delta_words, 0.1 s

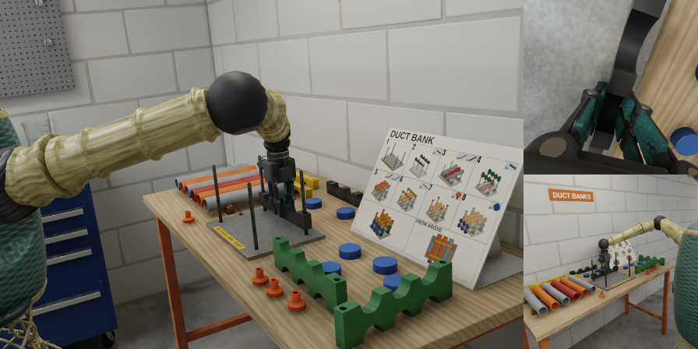R 14 471 1380, 0 100 0, 90 0 43, 24. Base. Camera 526, -3 25 97, 99 10 0

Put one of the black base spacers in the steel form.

R down 14 tipaway 0 close 8 B500500500
